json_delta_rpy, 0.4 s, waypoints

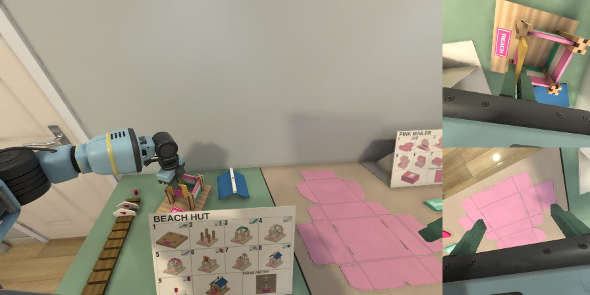R 324 -468 333, 1 -1 -100, 1 100 -1, 110. L 520 222 166, 0 0 -100, 98 -20 0, 5. Base. Head 5 38. Camera 158 8 661, 79 7 -62, 9 -100 0

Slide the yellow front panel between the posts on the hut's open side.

{"right": {"position": {"x": 0.1, "y": 0.0, "z": 0.0}, "rotation": {"roll": 0.4, "pitch": 0.4, "yaw": 0.4}}, "left": {"position": {"x": 0.2, "y": -0.1, "z": -55.2}, "rotation": {"roll": 0.2, "pitch": -0.2, "yaw": 0.1}, "grip": 0.00}, "base": {"forward": -0.1, "left": 0.2, "turn_left": 0.0}, "head": {"pan": -0.5, "tilt": 0.1}}
